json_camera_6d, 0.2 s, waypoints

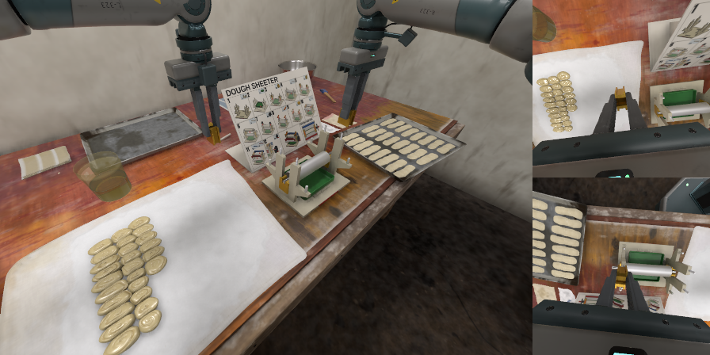R 240 -189 615, 0 75 67, -81 39 -44, 21. L -143 -126 548, 0 74 67, 75 -44 49, 21. Base. Head 0 42. Camera 516, 0 -74 -67
{"right": {"position": [0.240, -0.189, 0.615], "rotation": [0.585, 0.539, -0.606, -0.811, 0.389, -0.437], "gripper": 0.021}, "left": {"position": [-0.143, -0.126, 0.548], "rotation": [-0.656, -0.506, 0.559, 0.754, -0.440, 0.487], "gripper": 0.021}, "base": [0.000, 0.000, 0.000], "head": [-0.001, 0.732]}

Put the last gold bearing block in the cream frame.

{"right": {"position": [0.214, -0.182, 0.646], "rotation": [0.622, 0.524, -0.582, -0.783, 0.418, -0.461], "gripper": 0.000}, "left": {"position": [-0.142, -0.126, 0.547], "rotation": [-0.656, -0.506, 0.560, 0.754, -0.440, 0.487], "gripper": 0.000}, "base": [0.000, 0.000, 0.000], "head": [-0.003, 0.732]}
